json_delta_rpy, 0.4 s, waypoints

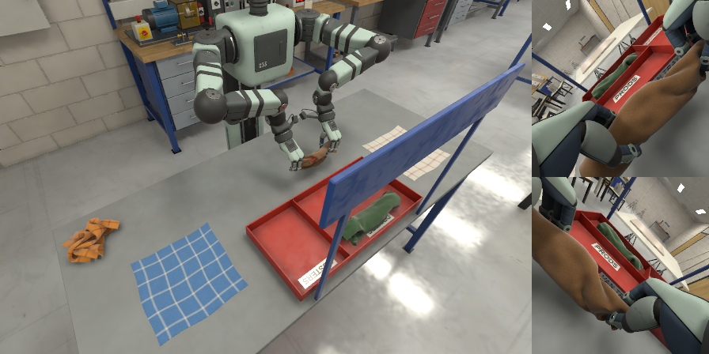R 430 -92 81, -2 10 -99, 100 0 -2, 1, tips 12 30 106, 17 43 106, 3 43 106, -11 38 102. L 428 61 80, -2 -12 -99, -100 -1 2, 18, tips 15 -16 105, 18 -48 105, 4 -44 107, -11 -42 103. Base. Camera 964 -585 770, -58 39 -72, 57 82 -1

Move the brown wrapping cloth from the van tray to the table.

{"right": {"position": {"x": -6.0, "y": 0.1, "z": 3.0}, "rotation": {"roll": -0.1, "pitch": -0.6, "yaw": 0.0}, "grip": 0.00, "thumb": {"thumb_x": 1.6, "thumb_y": 17.8, "thumb_z": -6.8}, "index": {"index_x": -0.6, "index_y": -9.8, "index_z": -3.9}, "middle": {"middle_x": 0.8, "middle_y": -5.1, "middle_z": -2.6}, "ring": {"ring_x": 0.0, "ring_y": 0.8, "ring_z": 0.0}}, "left": {"position": {"x": -6.3, "y": -0.1, "z": 3.2}, "rotation": {"roll": 0.1, "pitch": -0.6, "yaw": -0.1}, "grip": 0.03, "thumb": {"thumb_x": -0.7, "thumb_y": -19.0, "thumb_z": -4.1}, "index": {"index_x": -0.5, "index_y": 6.6, "index_z": -2.2}, "middle": {"middle_x": -0.7, "middle_y": 7.5, "middle_z": -3.6}, "ring": {"ring_x": 0.6, "ring_y": 2.6, "ring_z": -1.1}}, "base": {"forward": -95.3, "left": 0.1, "turn_left": -0.2}}
